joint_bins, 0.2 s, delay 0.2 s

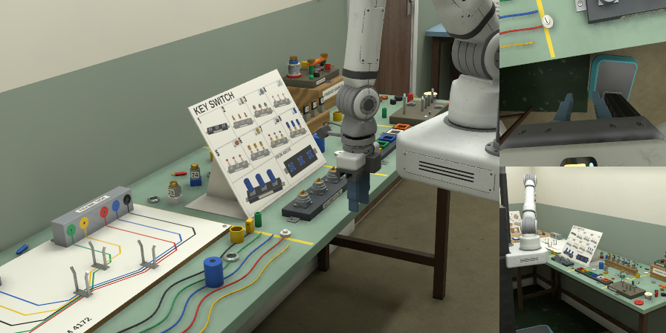R joints -72 34 139 1 8 61, 165 321 91, 0 -1 -100, 17 -99 1, 37. Torso joints 598. Base. Camera -633 1400 683, 68 -65 -35, -71 -71 -6

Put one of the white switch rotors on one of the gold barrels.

140 137 103 124 143 156 85 128 128 128 128
